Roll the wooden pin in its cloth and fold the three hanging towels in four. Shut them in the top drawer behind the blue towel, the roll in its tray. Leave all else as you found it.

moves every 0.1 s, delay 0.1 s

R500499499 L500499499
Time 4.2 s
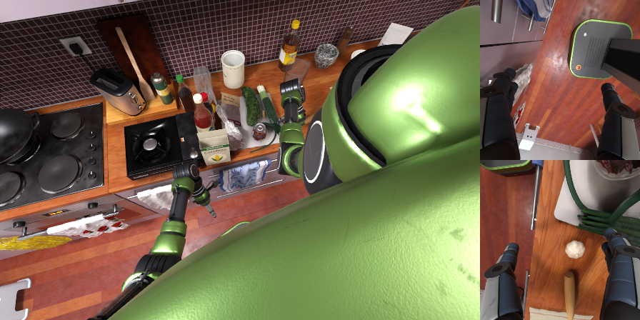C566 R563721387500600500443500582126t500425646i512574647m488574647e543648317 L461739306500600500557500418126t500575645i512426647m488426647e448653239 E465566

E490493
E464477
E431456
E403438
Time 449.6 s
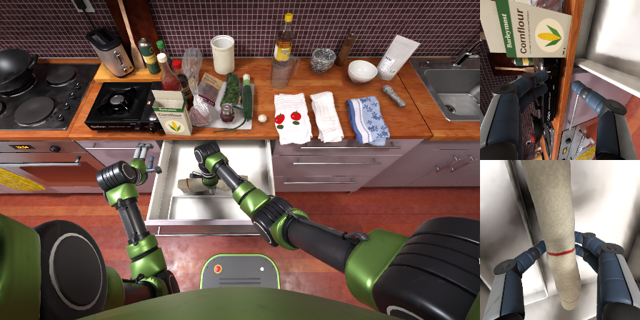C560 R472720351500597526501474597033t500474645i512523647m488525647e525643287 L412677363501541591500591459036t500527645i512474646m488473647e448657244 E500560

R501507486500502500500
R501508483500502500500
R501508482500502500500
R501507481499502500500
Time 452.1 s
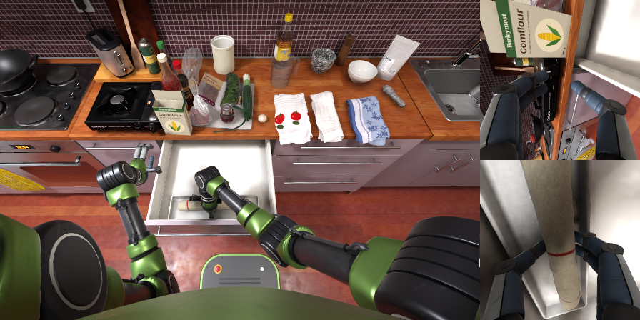C560 R472734328501598518505482598033t500474645i512523647m488525647e529649276 L412677364501541591500591459036t500527645i512474646m488473647e448657244 E500560

R501503500497500501500
R501504500497500500500
R501499499500500500500
R501498499500500500500
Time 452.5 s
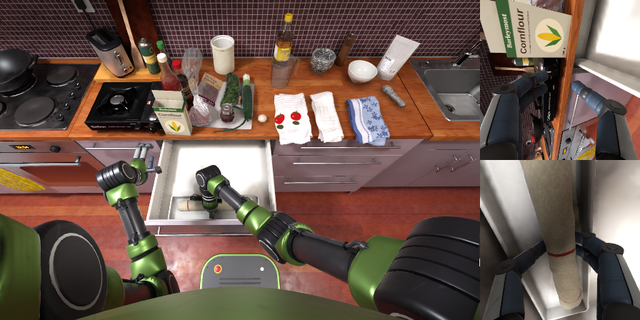C560 R471735328500599515505485599033t500474645i512523647m488525647e528648278 L412677364501541591500591459036t500527645i512474646m488473647e448657244 E500560

hold
hold
hold
hold
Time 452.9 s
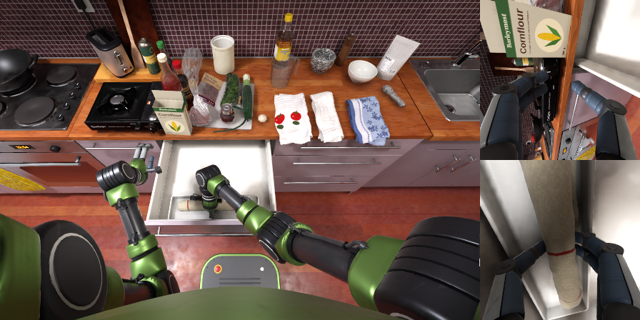C560 R472735328501599515505485599033t500474645i512523647m488525647e528648278 L412677364501541591500591459036t500527645i512474646m488473647e448657244 E500560

R501500499t500522492
R501500499499500500500t500517495i500486495m500485496
Rt500504498i500498498m500497498
Rt500493501i500509500m500507500
Rt500491501i500511500m500509500
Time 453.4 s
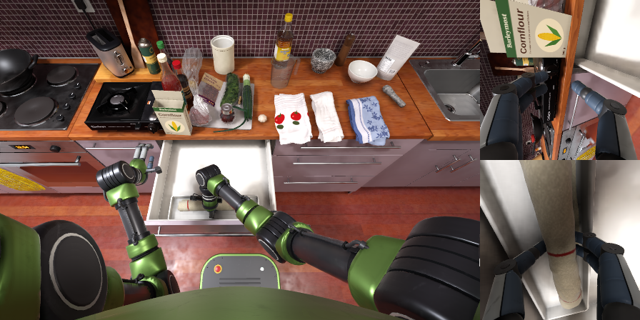C560 R472735328501599514505486599034t500474645i512524647m488526647e528648279 L412677364501541591500591459036t500527645i512474646m488473647e448657244 E500560

Rt500490501i500511500m500510500
Rt500495500i500509500m500506500
Rt500499500i500507500m500502500
hold
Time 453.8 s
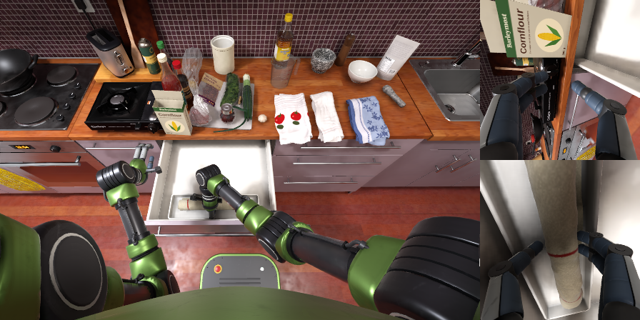C560 R472735328501599514505486599053t500464646i512534647m488535646e528648279 L412677364501541591500591459036t500527645i512474646m488473647e448657244 E500560

R501499500m500499500
hold
R501497500i500502500
R501496500
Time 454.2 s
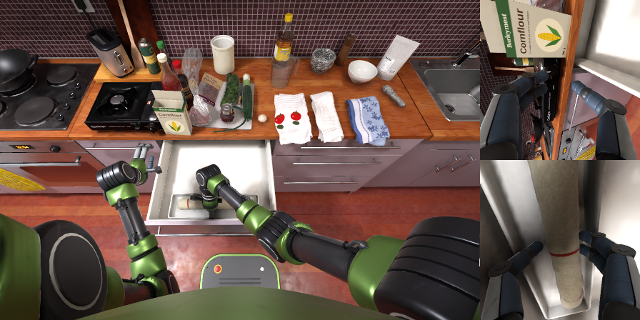C560 R472735328501599514505486599054t500465646i512536647m488534646e528648279 L412677364501541591500591459036t500527645i512474646m488473647e448657244 E500560

R501494500i500501500
R501492500i500498500
R500488500i500497500
R500484500
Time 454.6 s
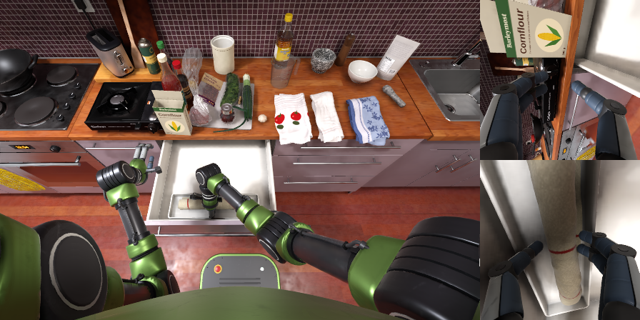C560 R472733329501599514505486599054t500465646i512536647m488534646e528648278 L412677364501541591500591459036t500527645i512474646m488473647e448657244 E500560

R501478501
R501473503
R503473504503500500500 L499499499
R506475505506500500500 L496498498
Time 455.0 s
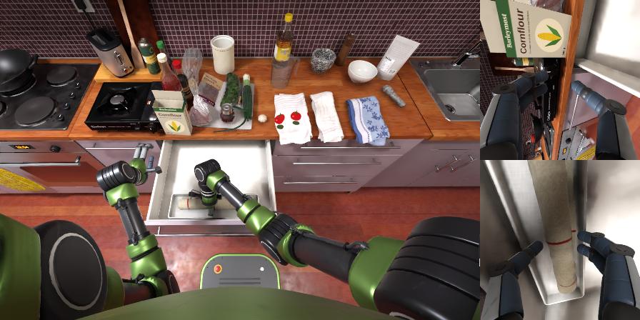C560 R472725329500599514505486599053t500465646i512535647m488534646e530649277 L412677364501541591500591459036t500527645i512474646m488473647e448657244 E500560

R511473506511500499500 L491498497
R515467508516499499500 L487497496
R519464510519499499500 L484497496
R523464511521500499500 L483497496
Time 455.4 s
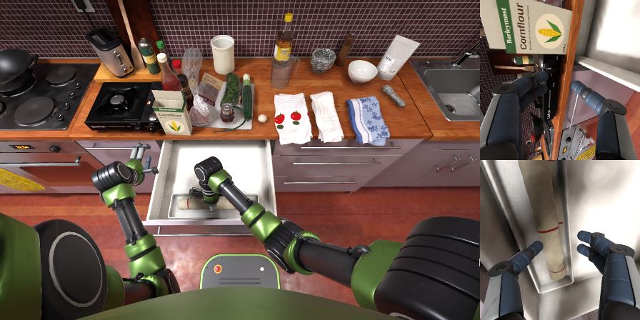C560 R475716332501596527505473596053t500465646i512535647m488534646e534651272 L409677363502541591500591459036t500527645i512474646m488473647e448657245 E500560

R530467513520500499500 L484498496
R537470515518499499500 L484498496
R543474516517499499500 L485497496
R547477517516499499500 L485497496
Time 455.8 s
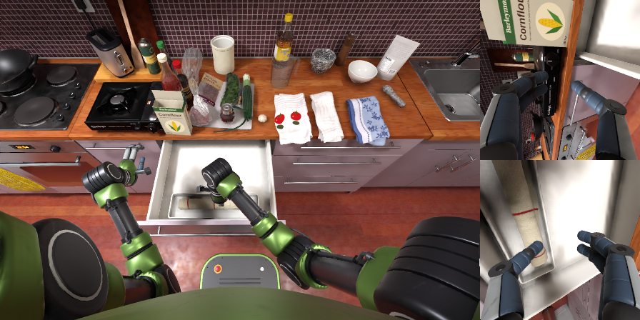C560 R485705338502588548504452588053t500465646i512535647m488534646e542655264 L403677362502541591500591459036t500527645i512474646m488473647e447657247 E500560

R549479516516499499500 L485497496
R550480516516499499500 L485497495
R550481516516499500500 L485497495
R550481516516500500500 L485497495
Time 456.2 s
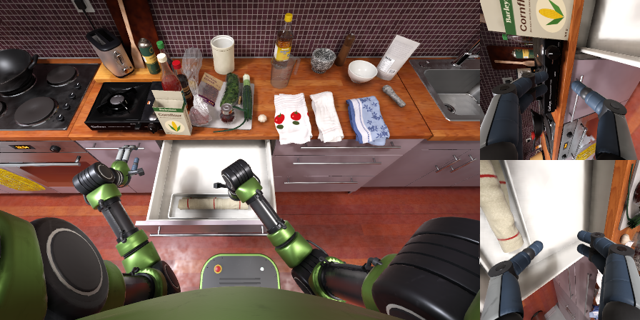C560 R501697344501578563502437578053t500465646i512535647m488534646e551657255 L397676361502541591500591459036t500527645i512474646m488473647e446657249 E500560

R550482517516500500500 L484497496
R550483518516500499500 L484498496
R550487519516499499500 L485498496
R550491520516499499500 L485498495
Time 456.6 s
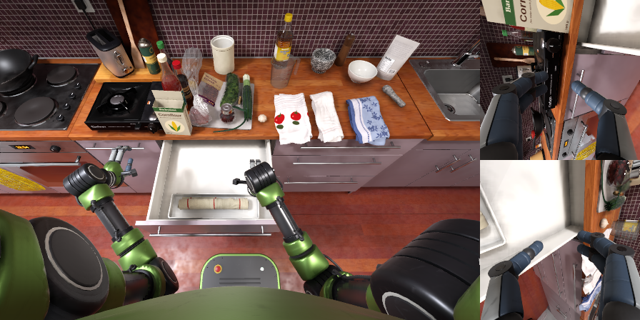C560 R520691351501563577501423563053t500465646i512535647m488534646e558657243 L391675360501541591500591459036t500527645i512474646m488473647e444657252 E500560

R551497521516500499500 L486497496
R550501522515500499500 L486497496
R550505523514501500500 L487498496
R549508524514500500500 L487498496
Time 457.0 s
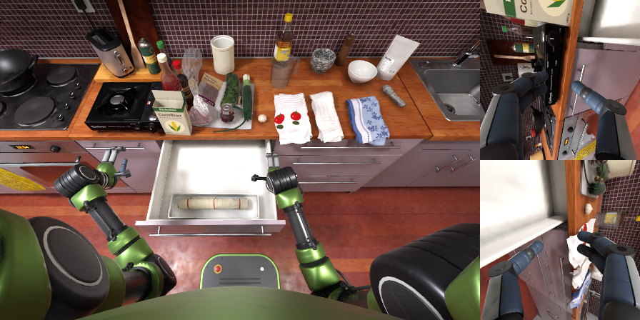C560 R535690358501551586500414551053t500465646i512535647m488534646e559656237 L387674359502541591500591459036t500527645i512474646m488473647e443657253 E500560

R549510524514501500500 L487498496
R549510524514501500500 L487497497
R549511524514501500500 L487498496
R549510524514500500500 L487498496
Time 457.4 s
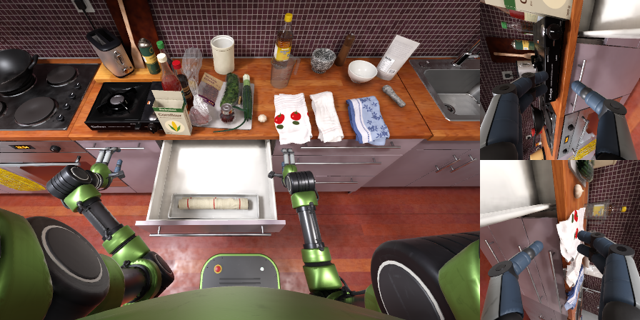C560 R552693366501537593500407537053t500465646i512535647m488534646e557656235 L382674358501541591500591459036t500527645i512474646m488473647e441657255 E500560

R544509521512500500500 L489498496
R535507517510501500500 L491498497
R523504511
L497499499
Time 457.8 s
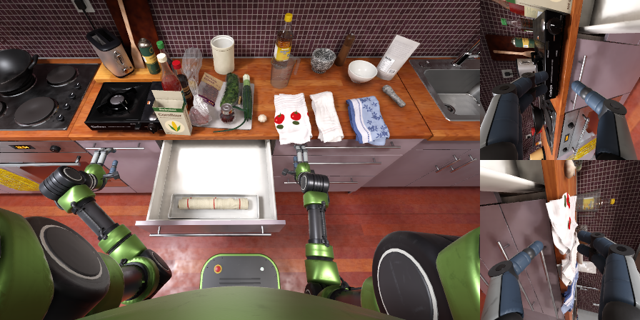C560 R565695373501524597500403524053t500465646i512535647m488534646e554656238 L378674357502541591500591459036t500527645i512474646m488473647e439656256 E500560

hold
hold
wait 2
L501499499
hold
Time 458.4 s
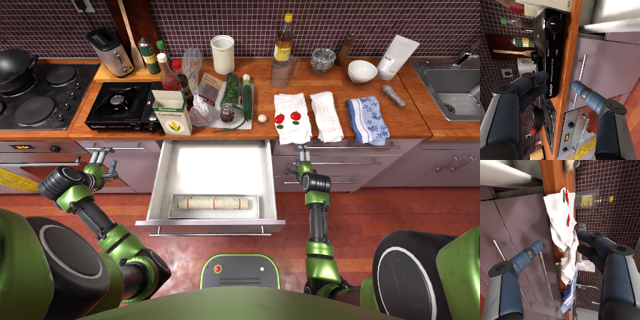C560 R567696374501523597500403523053t500465646i512535647m488534646e554656239 L378674357501541591500591459036t500527645i512474646m488473647e438656257 E500560

R500500499
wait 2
R499503505501500500500t500493500i500506500m500507500
R498506511502500500500t500492500i500507500m500508500
R497509520504500500500
R497512526504499500500
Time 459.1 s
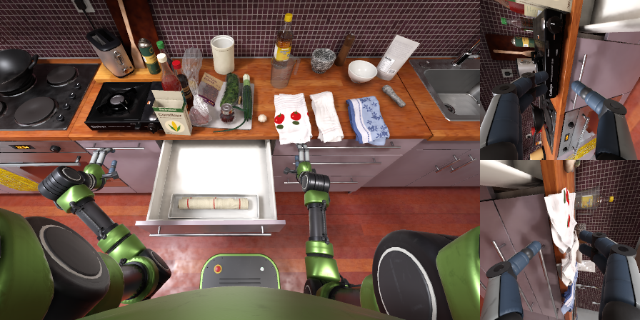C560 R567697376501522598500402522062t500460646i512539647m488539647e554656241 L378674357501541591500591459036t500527645i512474646m488473647e438656257 E500560

R497511529504499500500
R498509529i500501500
R499506528
R499503526
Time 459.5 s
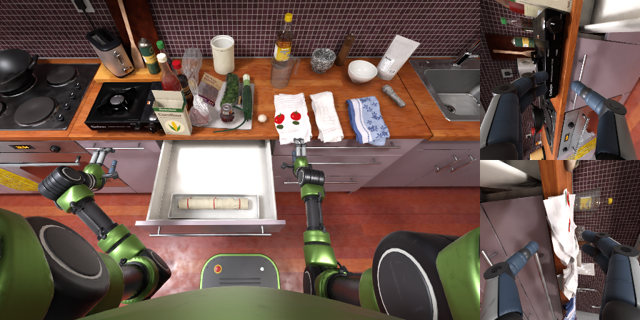C560 R566701385501517598500402517067t500457646i512541647m488542646e556657249 L378674357501541591500591459036t500527645i512474646m488473647e438656256 E500560

R500501525
R500501524
R500501520
R500500516
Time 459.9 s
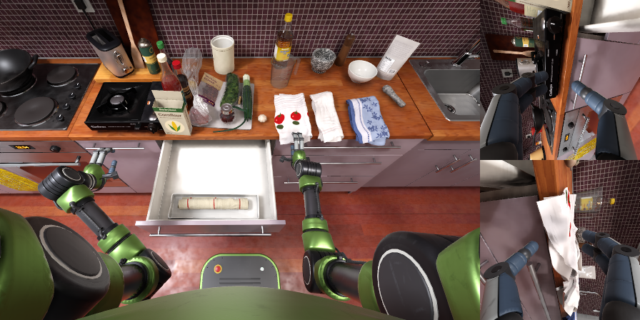C560 R566702395501517599500401517068t500457646i512542647m488542646e557656260 L378674357501541591500591459036t500527645i512474646m488473647e438656256 E500560

hold
hold
R501499501
R501499500
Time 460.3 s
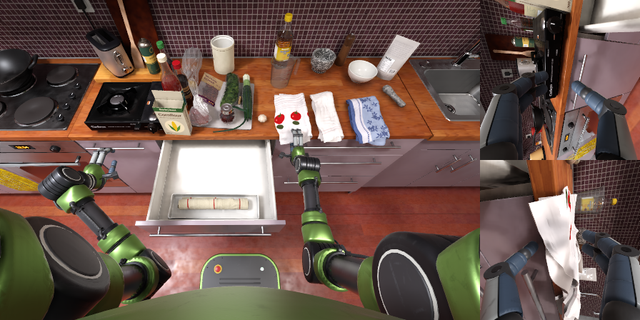C560 R565702398500517599500401517068t500457646i512542647m488542646e557656262 L378674357501541591500591459036t500527645i512474646m488473647e438656256 E500560

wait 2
R501497499500501500500t500505500i500495500m500495500
R501494500
R500491499t500505500i500495500m500495500
R500488499t500505500i500495500m500495500
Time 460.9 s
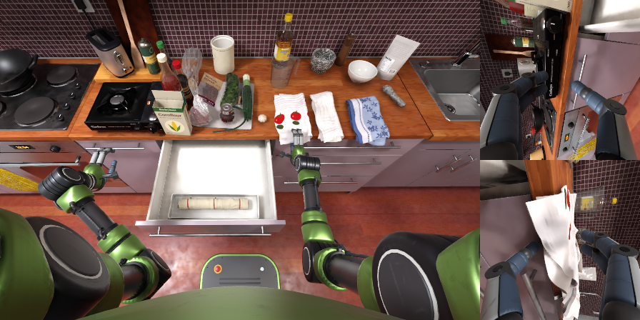C560 R566701399501517598500402517060t500461646i512538647m488538646e557656263 L378674357501541591500591459036t500527645i512474646m488473647e438656256 E500560

R500487498t500505500i500495500m500495500
R501486498t500505500i500495500m500495500
R501487498t500505500i500495500m500495500
R501487499t500505500i500495500m500495500
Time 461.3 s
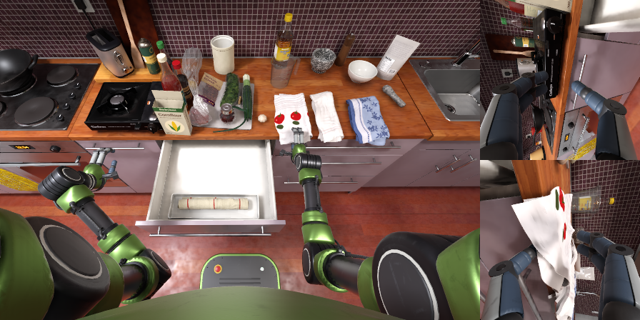C560 R566697399501517598500402517050t500466646i512533647m488533647e557656262 L378674357501541591500591459036t500527645i512474646m488473647e438656256 E500560

R500488500t500505500i500495500m500495500
R500489501t500505500i500495500m500495500
R500492502t500505500i500495500m500495500
R501494504t500506500i500495500m500495500
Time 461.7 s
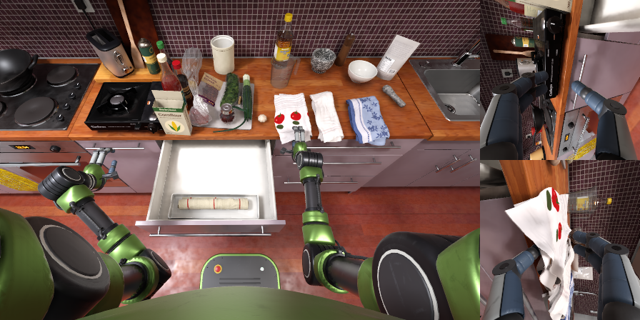C560 R566693399501518598500402518038t500471646i512527647m488527647e557656261 L378674357501541591500591459036t500527645i512474646m488473647e438656256 E500560

R501498505t500506500i500495500m500495500
R501500505t500506500i500495500m500495500
R500501504t500506500i500495500m500495500
R500502502t500506500i500495500m500495500
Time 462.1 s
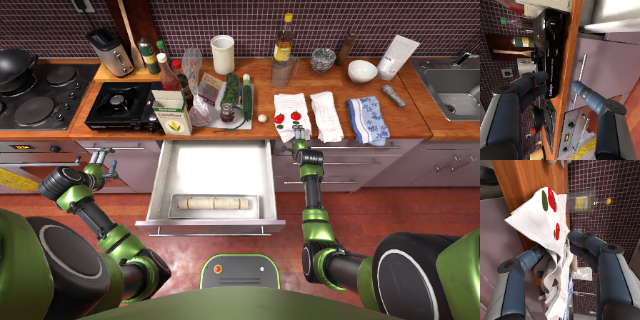C560 R566693400501517598500402517025t500479646i512521647m488521647e557656263 L378674357501541591500591459036t500527645i512474646m488473647e438656256 E500560

R500503501t500506500i500495500m500495500
R500503499t500506500i500495500m500495500
R500503499t500506500i500495500m500495500
R501503498t500506500i500495500m500495500
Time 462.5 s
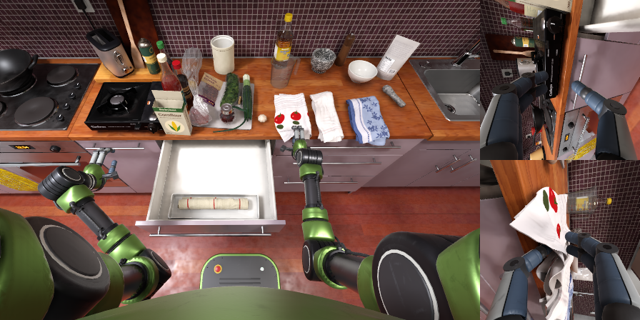C560 R566693401501517598500401517013t500485646i512516647m488516647e557656264 L378674357501541591500591459036t500527645i512474646m488473647e438656256 E500560

R501503498t500506500i500495500m500495500
R501503498t500506500i500495500m500495500
Rt500506500i500495500m500495500
Rt500506500i500494500m500494500
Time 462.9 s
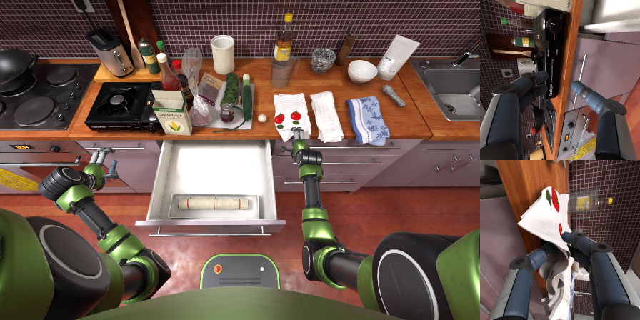C560 R566695401501517598500402517001t500492646i512510647m488510647e557656264 L378674357501541591500591459036t500527645i512474646m488473647e438656256 E500560

Rt500506499i500493499m500494499
Rt500503498i500492499m500492499
Ri500496499m500492499
Rt500506498i500495498m500496498
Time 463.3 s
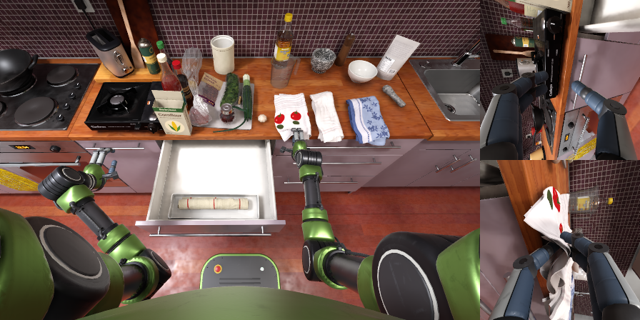C560 R566695401501517598500402517000t500493648i512508649m488508648e557656264 L378674357501541591500591459036t500527645i512474646m488473647e438656256 E500560

Rt500517492i500488494m500489494
Rt500527485i500480490m500481490
Rt500533478i500474485m500475486
hold
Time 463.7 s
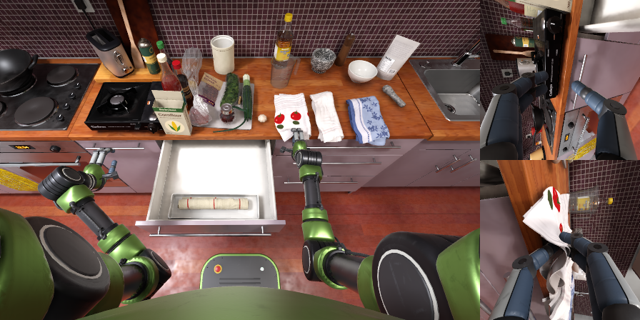C560 R566695401501517598500402517000t500494647i512507648m488507648e557656264 L378674357501541591500591459036t500527645i512474646m488473647e438656256 E500560

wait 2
R500493499
R500486498
R500476496499500500500
R500469494
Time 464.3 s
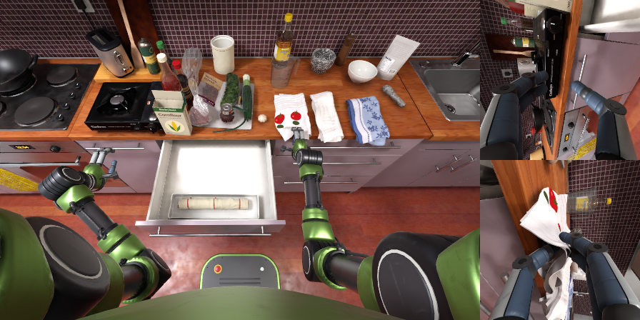C560 R566692401501517598500402517000t500494646i512507648m488507648e557656263 L378674357501541591500591459036t500527645i512474646m488473647e438656256 E500560

R500463494499500500500
R501461493499500500500
R501461492498500500500
R501461489
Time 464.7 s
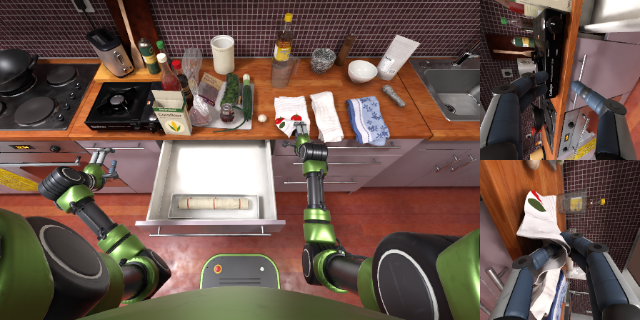C560 R566681399501519598500402519000t500494646i512507648m488507648e557656261 L378674357501541591500591459036t500527645i512474646m488473647e438656256 E500560

R500460486499501500500
R500458484
R500457481500502500500
R500457480
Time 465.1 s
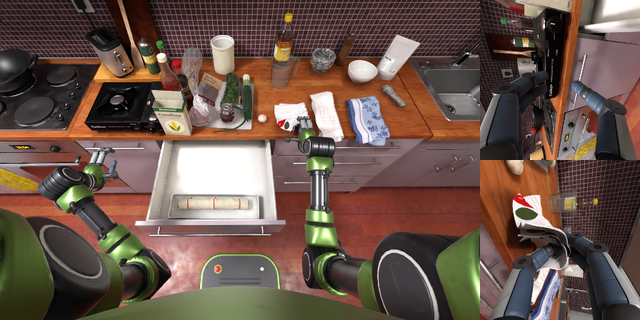C560 R566667394502521598500402521000t500494646i512507648m488507648e557656259 L378674357501541591500591459036t500527645i512474646m488473647e438656256 E500560

R500458478501503500500
R499459477501503500500
R498461475501503500500
R496464473502504500500
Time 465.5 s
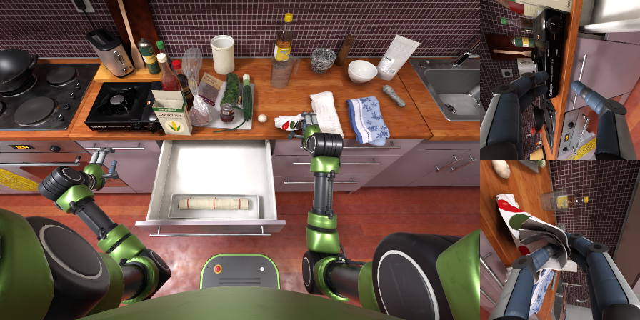C560 R565653387505520598501402520000t500494646i512507648m488507648e556657257 L378674357501541591500591459036t500527645i512474646m488473647e438656256 E500560

R494469471503505500500
R491473469504506500500
R486477469505506500500
R479481471505506500500
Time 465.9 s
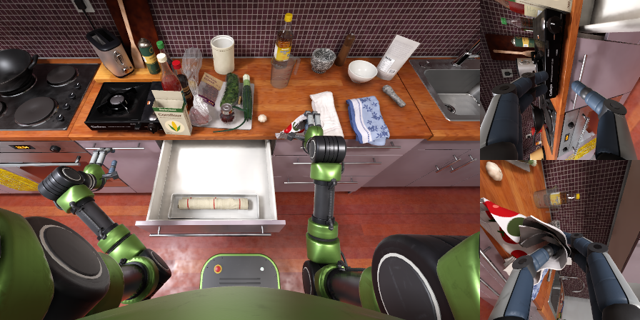C560 R563643378511517598502402517000t500494646i512507648m488507648e556657251 L378674357501541591500591459036t500527645i512474646m488473647e438656256 E500560

R470489477503506500500
R462495484501505500500
R457501489500505500500t500531480
R455504493500505500500
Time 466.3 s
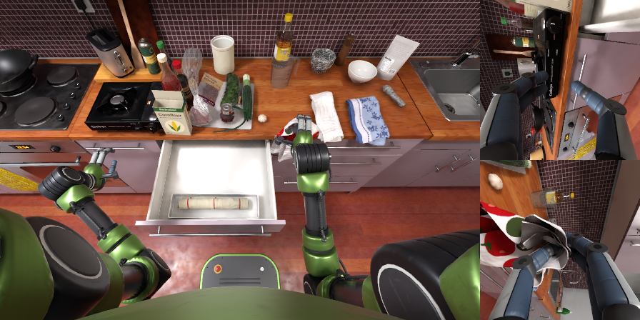C560 R553639371518514597503401514000t500495646i512507648m488507647e556657245 L378674357501541591500591459036t500527645i512474646m488473647e438656257 E500560

R454505494500504500500
R454506494500504500500
R454506494500504500500
R455507495499504501500
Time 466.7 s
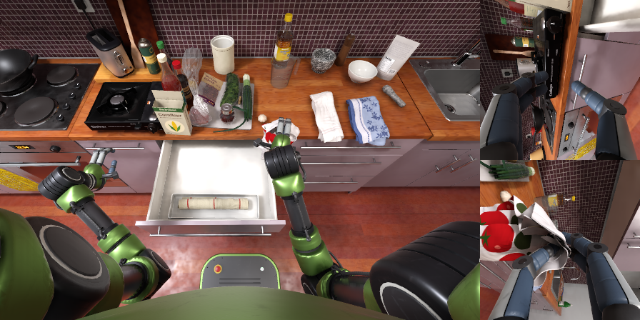C560 R537641369523515596503401514000t500495646i512507648m488507647e556657248 L378674357501541591500591459036t500527645i512474646m488473647e438656257 E500560

R454508495498505501500
R453509496497506501500
R453511496497508501500
R453512497496508502500
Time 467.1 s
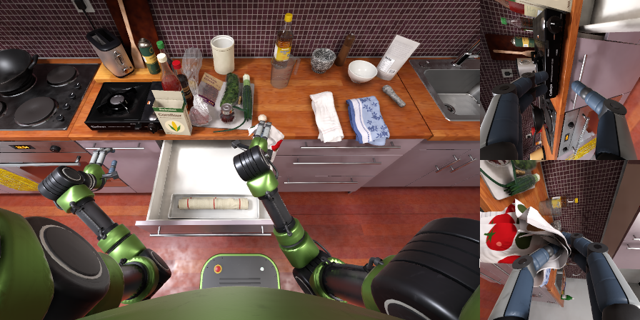C560 R521644368529517594505401516000t500495646i512507648m488507647e552657255 L378674357501541591500591459036t500527645i512474646m488473647e439656257 E500560

R453513497496508502500
R453513498495508502500
R453514498495508502500
R453513498495509502500
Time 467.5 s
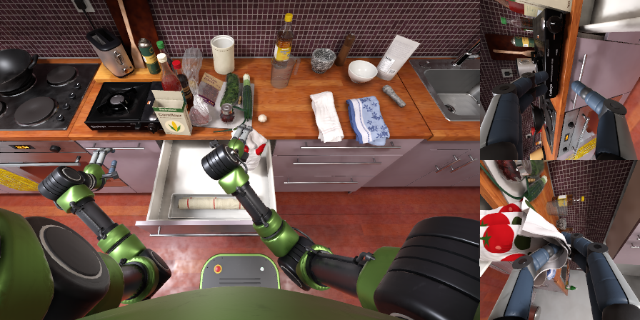C560 R505649368538522590509402520000t500495646i512507648m488507647e542655263 L378674357501541591500591459036t500527645i512474646m488473647e439656256 E500560

R454512498495510503500
R456510498494511504500
R460508499492512506500
R463506500491514508500
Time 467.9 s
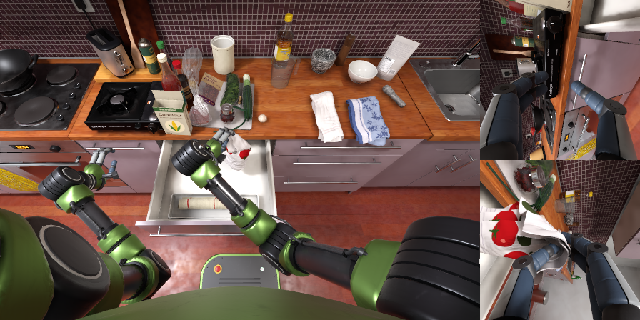C560 R490654367548528583515404524000t500495646i512507648m488507647e530650271 L378674357501541591500591459036t500527645i512474646m488473647e439656256 E500560

R465505500490516510500
R466504500490517510500
R467503500490516510500
R467503500490516510500
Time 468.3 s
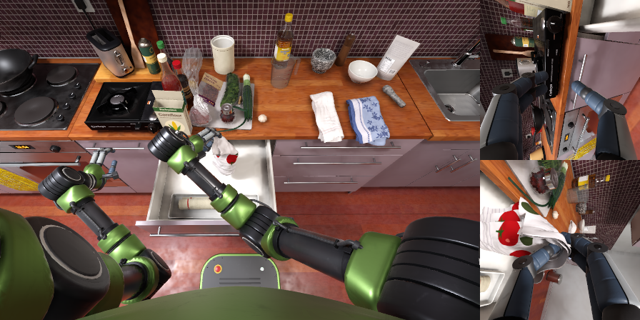C560 R478656367559542569530409530000t500495646i512507648m488507647e517642281 L378674357501541591500591459036t500527645i512474646m488473647e439656256 E500560

R467503500489516510500
R467503501489517510500
R468502501490516511500
R469502501490516512500
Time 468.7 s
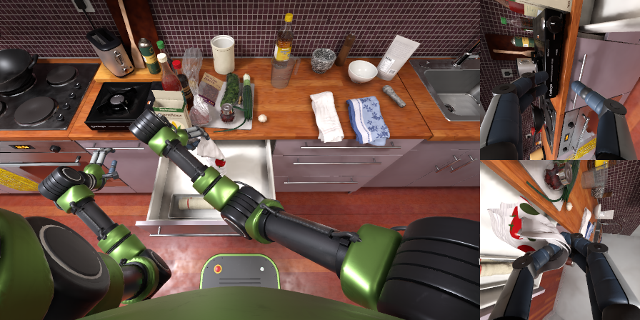C560 R467658368565557551546418533000t500495646i512507648m488507647e506631290 L378674357501541591500591459036t500527645i512474646m488473647e439656256 E500560

R474500500491515513500
R478499500492513515500
R482499500493512517500
R483500500493512518500
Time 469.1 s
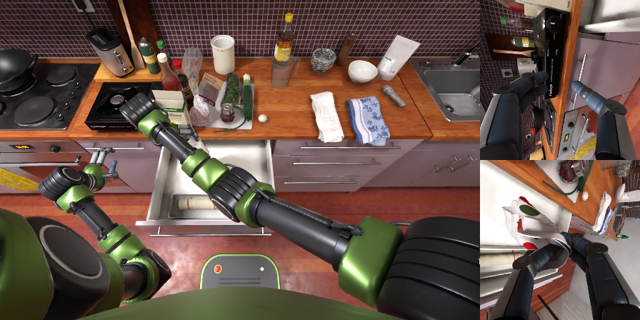C560 R458659368562571534563429531000t500495646i512507648m488507647e499619298 L379674357501541591500591459036t500527645i512474646m488473647e439656256 E500560

R484499500493513518500
R484499500493513517500
R483499500493512517500
R483500500494512517500
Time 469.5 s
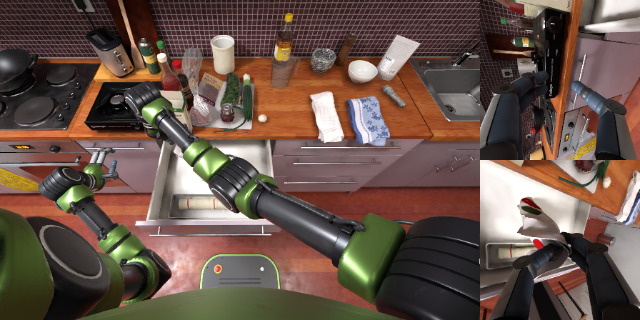C560 R451659368551584519580446526000t500495646i512507648m488507647e499615302 L378674357501541591500591459036t500527645i512474646m488473647e439656256 E500560

R483500500494511518500
R482499500495511518500
R482499500496510519500
R480500499497509520500
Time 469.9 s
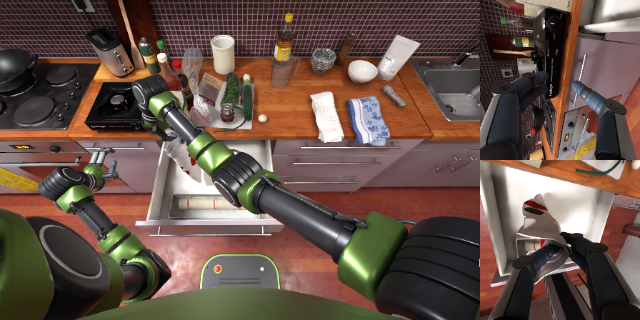C560 R444660368534594507592465517000t500495646i512507648m488507647e501614305 L378674357501541591500591459036t500527645i512474646m488473647e439656256 E500560

R480500499498509520500
R480500499498509520500
R480500499498509520500
R480501499498508520500
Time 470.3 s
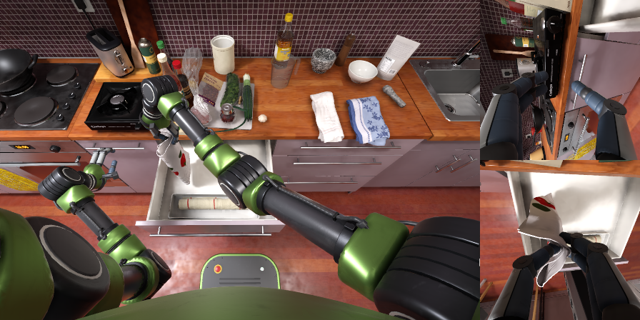C560 R437660368512599502599488507000t500495646i512507648m488507647e504617305 L378674357501541591500591459036t500527645i512474646m488473647e439656256 E500560

R483501499499507517500
R487500499499505514500
hold
R497499499500502505500
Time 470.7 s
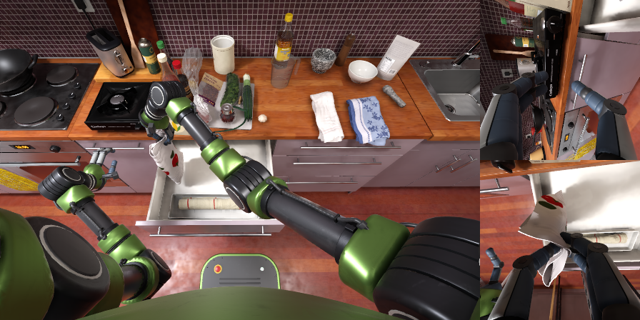C560 R430661368494600501600506500000t500496646i512507648m488507647e508622304 L378674357501541591500591459036t500527645i512474646m488473647e439656256 E500560

R500499499
hold
hold
hold
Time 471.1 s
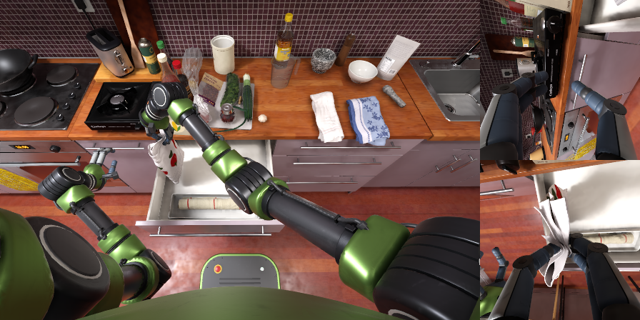C560 R430661368491600501600509499000t500496646i512507648m488507647e508623303 L378674357501541591500591459036t500527645i512474646m488473647e439656256 E500560

hold
R502499498
hold
hold
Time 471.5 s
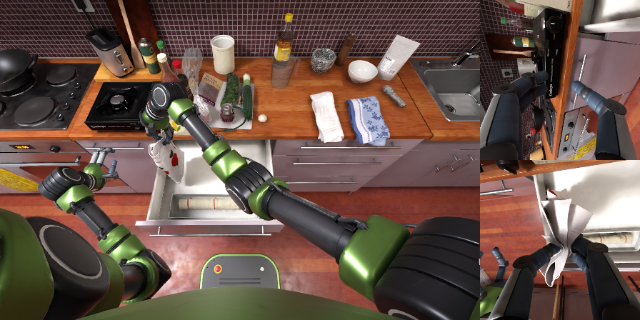C560 R430661368491600501600509499000t500496646i512507648m488507647e508623303 L378674357501541591500591459036t500527645i512474646m488473647e439656256 E500560

hold
hold
hold
hold
